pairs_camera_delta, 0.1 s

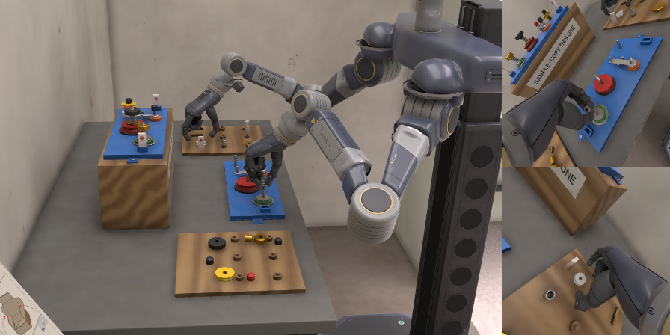R -153 -92 1875, -2 92 40, -91 15 -39, 39, tips 16 10 117, 15 85 120, 6 43 74, -10 41 66, -21 39 60. L 31 30 1512, -2 92 40, 90 19 -38, 7, tips 15 -35 124, 24 -56 126, 6 -57 126, -10 -43 56, -22 -42 51. Base. Camera 693, 2 -92 -40

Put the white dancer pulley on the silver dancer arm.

R: position x=+0 y=+1 z=+0 grip=-12 thumb thumb_x=+1 thumb_y=+8 thumb_z=-10 index index_x=+1 index_y=-9 index_z=-12 middle middle_x=+0 middle_y=+0 middle_z=+0 ring ring_x=+0 ring_y=+0 ring_z=-1 little little_x=+0 little_y=+0 little_z=+0 | L: position x=+0 y=+22 z=+9 grip=-7 thumb thumb_x=+1 thumb_y=-12 thumb_z=-4 index index_x=-2 index_y=+6 index_z=-2 middle middle_x=-1 middle_y=+6 middle_z=-3 ring ring_x=+0 ring_y=+0 ring_z=+0 little little_x=+1 little_y=+1 little_z=+1 | base forward=+0 left=+0 turn_left=+0.0
